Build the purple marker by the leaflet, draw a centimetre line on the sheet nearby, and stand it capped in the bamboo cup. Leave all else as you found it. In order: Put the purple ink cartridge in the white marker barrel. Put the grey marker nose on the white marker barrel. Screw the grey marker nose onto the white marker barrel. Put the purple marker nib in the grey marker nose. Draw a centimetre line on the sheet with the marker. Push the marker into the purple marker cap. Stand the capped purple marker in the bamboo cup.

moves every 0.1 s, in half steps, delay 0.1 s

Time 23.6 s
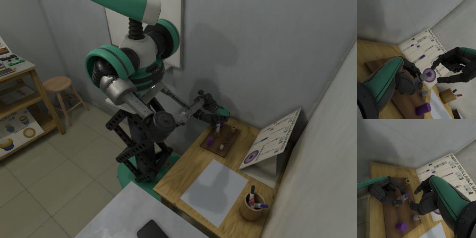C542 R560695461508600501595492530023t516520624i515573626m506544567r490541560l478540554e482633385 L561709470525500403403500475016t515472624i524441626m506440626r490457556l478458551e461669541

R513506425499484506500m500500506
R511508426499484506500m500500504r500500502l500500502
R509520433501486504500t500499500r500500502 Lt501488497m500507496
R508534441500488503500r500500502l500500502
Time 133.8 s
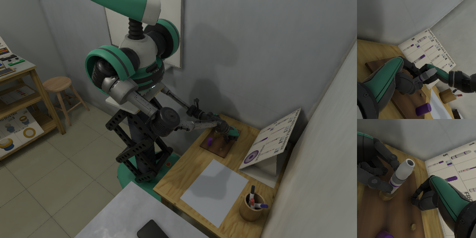C542 R574722454504600502590496544000t515537625i517555626m506544566r490541559l479541553e487639399 L561709470525500403403500475014t515471625i524441626m507441625r490457556l478458551e461669540

Rt501508498i500494498
Rt501507498i500495498
R497498500m500500501r500500501l501500501
R496498501t501508498i501494498
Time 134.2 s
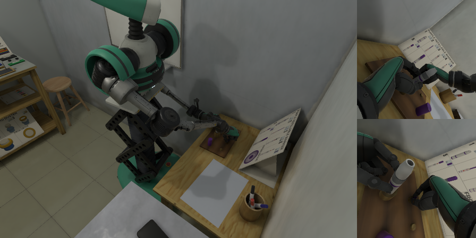C542 R574722454504600502590496544000t515537625i516555625m506544565r490542558l478541553e487639399 L561709470525500403403500475014t515471625i524441626m507441625r490457556l478458551e461669540

R497496500t501507498i501495499
R499494498
Ri501494498
hold
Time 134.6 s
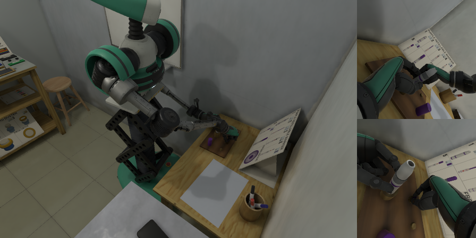C542 R573721454504600502590496544000t515538625i516556626m507544566r490542559l479541554e486639398 L561709470525500403403500475014t515471625i524441626m507441625r490457556l478458551e461669540

hold
R498478501
R498454501e503476475
R497426502500500497500e502466463
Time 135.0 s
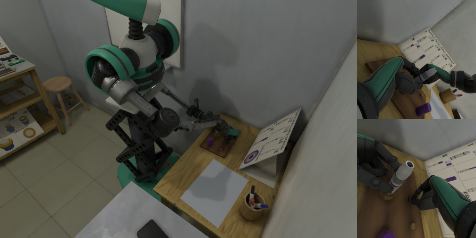C542 R573718454504600502590495544000t515538625i516555626m506544567r490542559l479541554e486636396 L561709470525500403403500475014t515471625i524441626m507441625r490457556l478458551e461669541

R492412506e500464460
R492400509500500497500t501508498i501492498e499460463 Lt502483495i498510496
R488400511500500497500t501509497i501491497m500500499r500500499l500500499
R483400518499500496500t502510497i502490496m500501498r500500498l500501498
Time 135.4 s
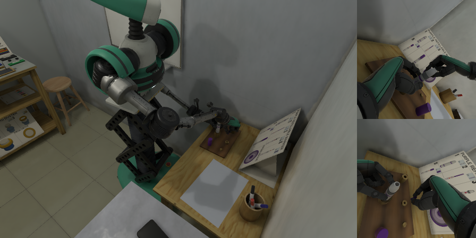C542 R572700455507600502590493544000t515538625i516555626m506544566r490542559l479541554e486629388 L561709470525500403403500475014t515471625i523441626m507441625r490457556l478458551e461669540

R473410528498500497500t502511497i502489496m500500497r500501497
R457438546498498494500t502512496i502488496m500501498
R444474558498498494500m500500498l500500499e497504500
R450502553499500496500e498514507
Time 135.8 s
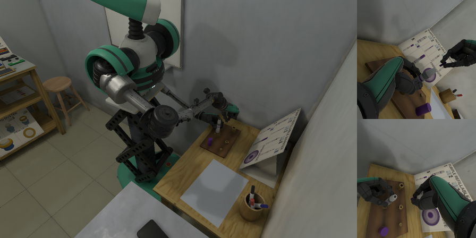C542 R565684462511599501589490544000t515538625i516554626m507545564r490543557l478542552e485626385 L561709470525500403403500475014t515471625i523441626m507441625r490457556l478458551e461669540

R468516537499500496500e500516510
R485516517
Rt501509497i501492497
Rt501506498i501495498m500500501l500500501
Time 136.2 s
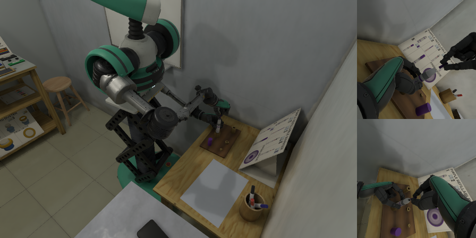C542 R559686468513599500589488544000t515538625i516554626m507545563r490543556l478541551e485628386 L561709470525500403403500475014t515471625i523441625m507441625r490457556l478458551e461669541

Rm500500502r500499501
R500500500m500499503r500499502l501499502
R500506503494500499500r500499502
R498510507489500498500
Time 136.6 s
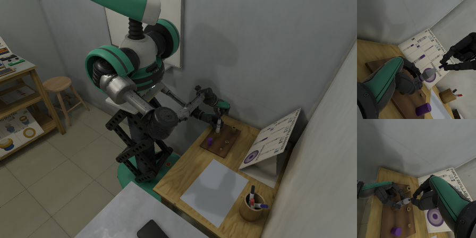C542 R559686468513599500589488544000t515538625i517555626m507544565r490542558l478541553e485628386 L561709470525500403403500475014t515471625i523441625m507441625r490457556l478458551e461669541

R499508506490500497500
hold
R500500500
hold
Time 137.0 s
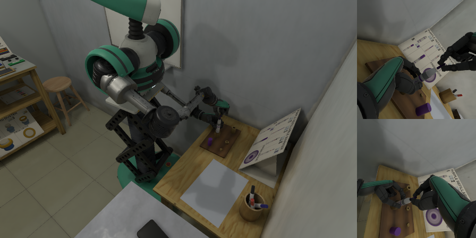C542 R559688469515599495589489545000t515538625i517555626m507544566r490542559l479540553e486629388 L561709470525500403403500475014t515471625i523441625m507441625r490457556l478458551e461669541

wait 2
R498500501
R498502501
R500504500
R500504500
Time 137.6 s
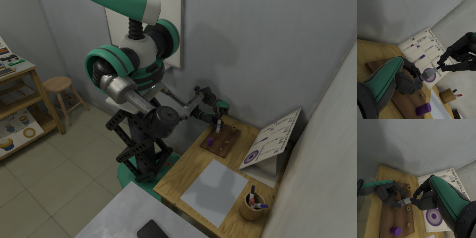C542 R559688469515599495589489545000t515538625i517555626m507544566r490542559l479540553e486629388 L561709470525500403403500475014t515471625i523441625m507441625r490457556l478458551e461669541

R500504500
R500504500
R500506500
R500508500
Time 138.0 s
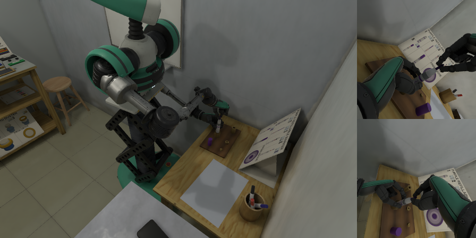C542 R559689469515599495589489545000t515538625i517555626m507544566r490542559l479540553e486629388 L561709470525500403403500475014t515471625i523441625m507441625r490457556l478458551e461669541

R500508500
R500508500
R500506500
R500504500
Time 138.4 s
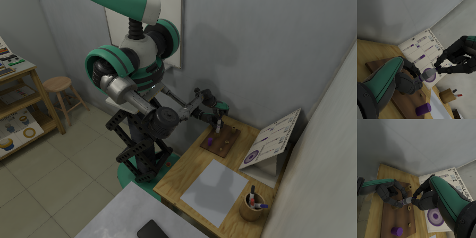C542 R559691469515599495589489545000t515538625i517555626m507544566r490542559l479540553e486630389 L561709470525500403403500475014t515471625i523441625m507441625r490457556l478458551e461669541

R500504500
hold
hold
hold
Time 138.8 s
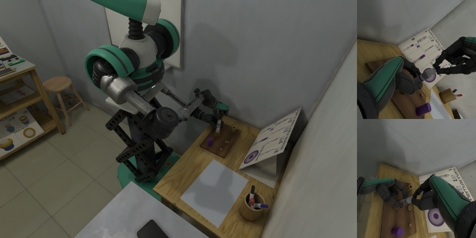C542 R559692469515599495589489545000t515538625i517555626m507544566r490542559l479540553e486631389 L561709470525500403403500475014t515471625i523441626m507441625r490457556l478458551e461669541

R500498500t500503499i500497499 Li499509497
Rt500499500i500499500
Ri500501500
R500498500t500499500i500502500
Rt500498500i500503500
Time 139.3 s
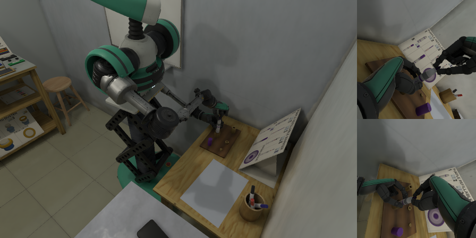C542 R559691469515599495589489545000t515536625i516556626m507544566r490542559l479540553e486631389 L561709470525500403403500475015t515471625i524441626m507441625r490457556l478458551e461669541

Rt501497500i500503500
Rt500492500i499508500m500500502r500500502l500500502
R499498498t500488500i499513500m500498504r500498503l500499504
R499494498t500484500i499516500m500498504r500497504
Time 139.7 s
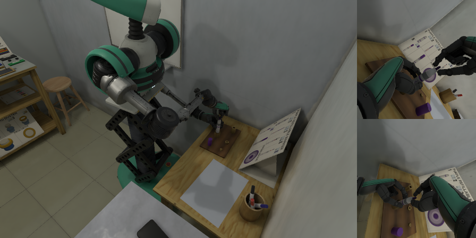C542 R559691469515599495589489545007t515531625i516562626m507544567r490542560l479540554e486630389 L561709470525500403403500475015t515471625i524441626m507441625r490457556l478458551e461669541

R498490501i499513500m500499504r500498503l500499504
R496494501502500503500m500501504r500500502l500500502
R491500502505500506500r500500502l500500502
R488506501508500507500m500501502r500500502
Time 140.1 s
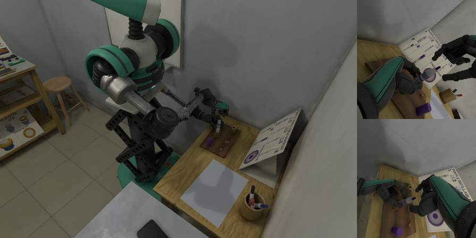C542 R558690469513599496589490545028t515517625i515577626m507543573r490539564l478539558e486630388 L561709470525500403403500475015t515471625i524441626m507441625r490457556l478458551e461669541

R488510504508500507500r500500502l501500501
R490516503508500507500r500501501
R493520500
R496518501502500503500
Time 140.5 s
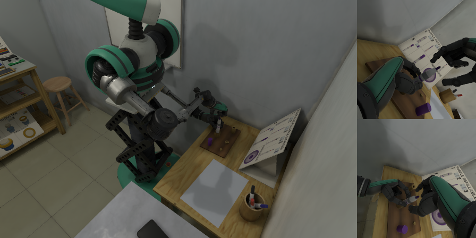C542 R556693470509600501589492544029t515516625i515577626m507543574r490540566l479539560e484632387 L561709470525500403403500475015t515471625i524441626m507441625r490457556l478458551e461669541

R498514501
hold
hold
hold
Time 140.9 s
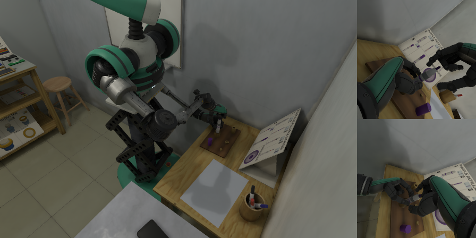C542 R556695470508600502589492544029t515516625i515577626m507543574r490540566l479539560e484633388 L561709470525500403403500475015t515471625i524441626m507441625r490457556l478458551e461669541

hold
R500500500
R500502500502502499500
hold
R500506497
R500508500
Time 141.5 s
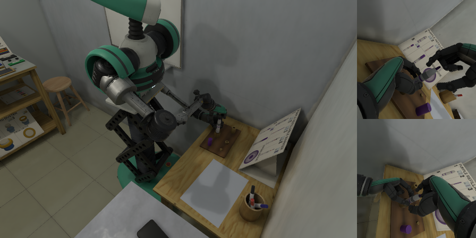C542 R556695470508600502590492544029t515516625i515577626m507543574r490540566l479539560e484633388 L561709470525500403403500475015t515471625i524441626m507441625r490457556l478458551e461669541

R500510500
R500510500
R499514498m499500502
R499516498
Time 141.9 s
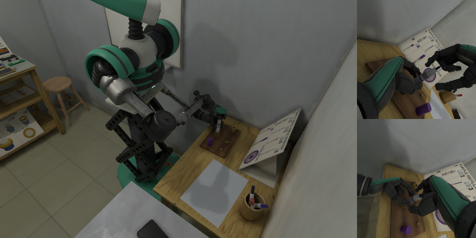C542 R556696470509600502590491544029t515516625i515577626m507543572r490540566l479539560e483634388 L561709470525500403403500475015t515470625i524441626m507441625r490457556l478458551e461669540

R499518498m499501503
R499522498m500501504
R500500500500500500500
R499498498
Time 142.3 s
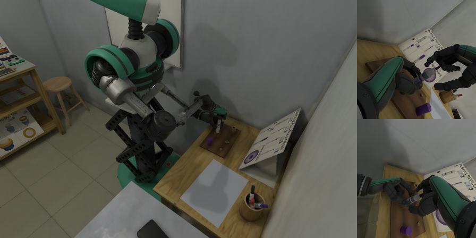C542 R556697470510599503589490544029t515516625i515577626m506543571r490540566l479539560e483634388 L561709470525500403403500475015t515470624i524441626m507441625r490457556l478458551e461669540

Rm500500504
R499502498500500503500m500500501
hold
hold
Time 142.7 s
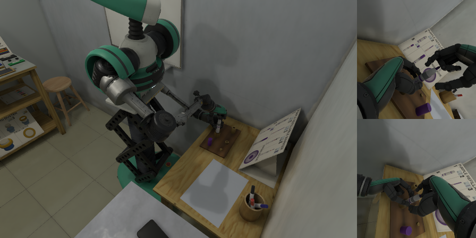C542 R556696470509600503590491544029t515516625i515578626m506543575r490540566l479539560e483634388 L561709470525500403403500475015t515470625i524441626m507441625r490457556l478458551e461669541

R499474498t500497500i500502500 Lt502488496i499506498m499506497
R498446497500502500500t500495500i500505500 Lt501496499i500502499m500502499
R497442492506514501500m500500499 Lt500501500i500499500m500499500
R493462485511526502500 Lt500501500i500499500m500499500
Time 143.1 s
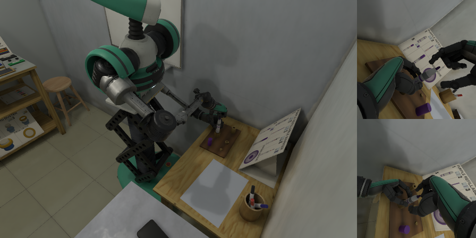C542 R556690470509600503590491542034t515513625i515581626m506544576r490540566l479539560e483632386 L561709470525500403403500475016t515471624i525441626m507440626r490457556l478458551e461669541

R491482479514534502500e482512486 L500500500t500502500i500498500m500498500
R490494477514538502500e479518489 Lt500502500i500497500m500498500
R490500477514538502500e480522493 Lt500505500i500492500m500493500r500501502l500501501
R490500477514538502500 Lt500510500i499488500m500488500l501502503
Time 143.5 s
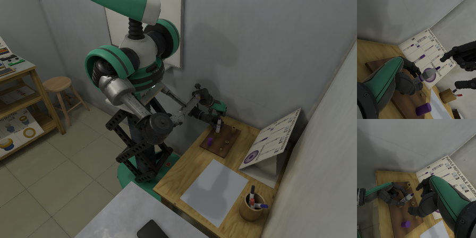C542 R554686466509599511598489518036t515512625i515582626m506543575r490540566l479539560e479635383 L561709470525500403403500475021t515474625i525437626m507438626r490457556l478458551e461669540

R490500477513538500500 L499498506t500514500i499484500m500484500r500502506l501502506
R490500477513538500500 L497498512t500516500i499483500m500483500r500501504l500501504
R489502478514538502500 L495496519t500515500i500484500m500484500l500500502
R489500478514538502500 L494494522t500509500r500500502l500500502
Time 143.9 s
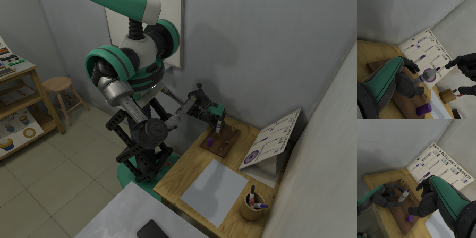C542 R552686461512598518599489489036t515512625i515582626m506543575r490540566l479539560e474641383 L561709472525500403403500475057t515490625i524418626m507418626r490459562l478460556e460669542

R489500478514538502500 L493492523499502496500t500503500
R490502477514538499500e483516501 L491490522498502491500r500500502
R487512477513536500500 L491490517499504488500r500500502l501500501
R487528472513534500500 L491490512500504490500r500500502l501500501
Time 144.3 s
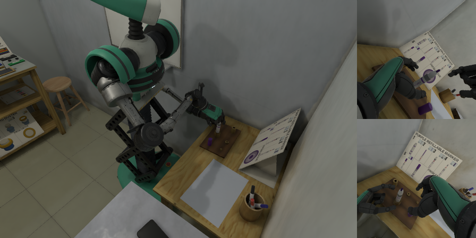C542 R550686457518595524592492462036t515512625i515582626m506543575r490540566l479539560e470645383 L559707476524499403403504476070t514496625i524411626m507411626r490459564l478460558e459667545

R484562469510526500500 L494492509498504491500r500500502e507498515
R484590469506514501500 L495492506500502493500l500501501e508498517
R488590474501506502500 L496494505500502493500e508498514
R491568482 L498494504
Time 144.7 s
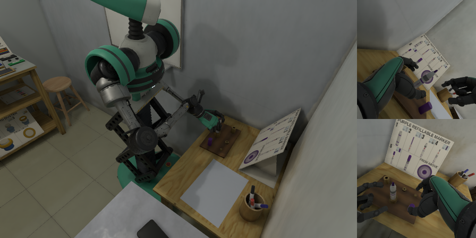C542 R547700451521594527585496448036t515512625i515582626m506543575r490540566l479539560e463650383 L558706478521497402403510479070t514495625i524411626m507411626r490459566l479461559e460667548

R496536491
R498512497
hold
hold
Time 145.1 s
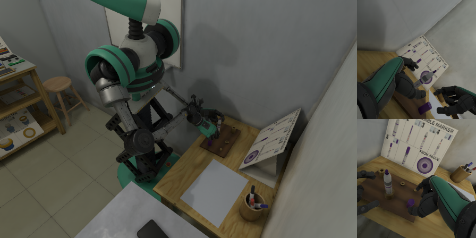C542 R546707449521594527585496447036t515512625i515582626m506543575r490540566l479539560e461651383 L558705479521497402403511479070t514495625i524411626m507411626r490459566l478461560e460667548

R500500500
Lt500502500i500497500m499499500r500501501
Lt500507500i499492500m499494500r500503512l501501504
Lt501513499i498487499m498489500r499492537l501499526
Lt501514498i497488498m498486499r495456553l497476546
Li498492498m498489499r498432540l492441539
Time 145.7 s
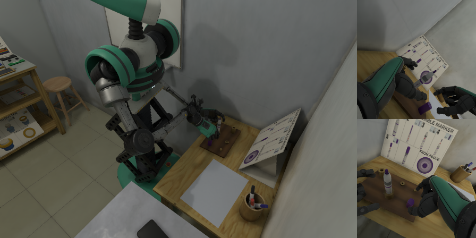C542 R547707449521594527585496447036t515512625i515582626m506543575r490540566l479539560e461651383 L558705479521497402403511479093t515507624i522398625m505400626r489451606l479460588e460667548

Lt500505499l492438515
Lr501477500l497464497
Lr500492498l500486494
Lr500496499
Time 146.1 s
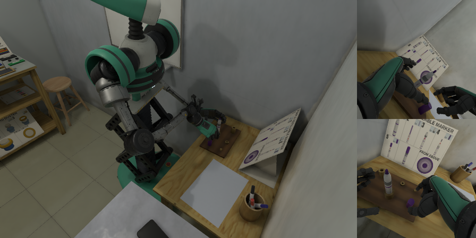C542 R547707449521594527585496447036t515512625i515582626m506543575r490540566l479539560e461651383 L558705479521497402403511479096t515512623i521394624m504394625r488397622l473402606e460667548

hold
Ll499496498
hold
Ll500498499
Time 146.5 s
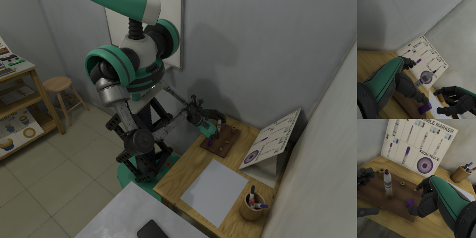C542 R547707449521594527585496447036t515512625i515582626m506543575r490540566l479539560e461651383 L558705479521497402403511479096t515512623i521394624m504394625r487393621l472396602e460667548

hold
hold
R500522503t500505500i500497500
R501544504502498499500t500506500i500496500
R500554503i500496500
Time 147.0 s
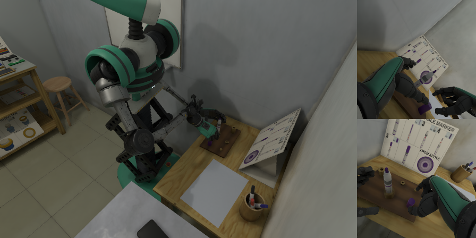C542 R547711449521594527585496448032t515515625i515580626m506543575r490540566l479539560e461653384 L558705479521497402403511479096t515512623i521394624m504394625r487393621l472395602e460667548

R501544502t500504500i500494500e498508511
R500526500t500504500i500494500e502504506
R502508499t500504500i500494500e501500502
Rt500504500i500493500
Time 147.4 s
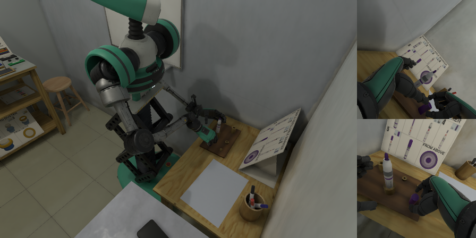C542 R547718449521594527585496448023t515520625i515574626m506543574r490540566l479539560e460654386 L558705479521497402403511479096t515512623i521394624m504394625r487393621l472395602e460667548

Rt500505500i500493500
Rt500505500i500493500
Rt500505500i500493500
Rt500505500i501493500
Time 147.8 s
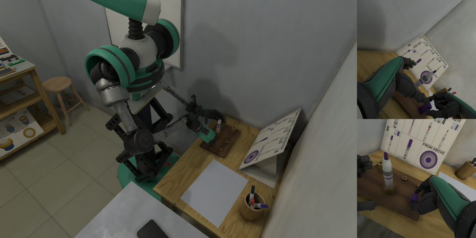C542 R547718449521594527585496448014t515526625i515565626m506543574r490540566l479539560e460654386 L558705479521497402403511479096t515512623i521394624m504394625r487393621l472395602e460667548

Rt500506500i501493500
Rt500502499i500497499
Rt500509497i501490496m500500499r500500499l500500499
Rt501516495i502483494m500500497r500500497l500500497
